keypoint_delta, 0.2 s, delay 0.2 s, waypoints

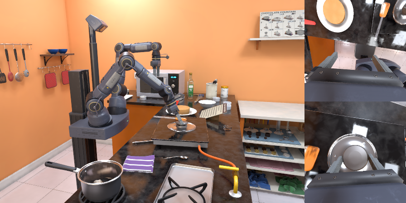R 179 473 1380, 45 88 -15, -3 -15 -99, 80. L 30 222 1757, 0 100 0, -24 0 -97, 110. Base. Camera 1430, 0 24 97, 100 1 0

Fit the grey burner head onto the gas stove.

R500500502499498495500505513 L500500500500500500500500500
